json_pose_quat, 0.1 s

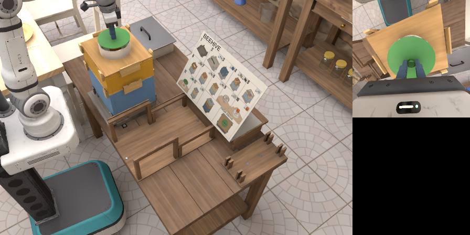R 448 153 427, 0 -1 -100, 11 99 -1, 20. Base. Camera 226 -966 1288, 25 56 -79, 91 -42 0
{"arm": {"position": [0.448, 0.153, 0.427], "rotation": [0.002, -0.056, -0.998, 0.004], "gripper": 0.020}, "base": [0.000, 0.000, 0.000]}

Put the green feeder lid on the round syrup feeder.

{"arm": {"position": [0.448, 0.154, 0.415], "rotation": [0.001, -0.057, -0.998, 0.001], "gripper": 0.010}}
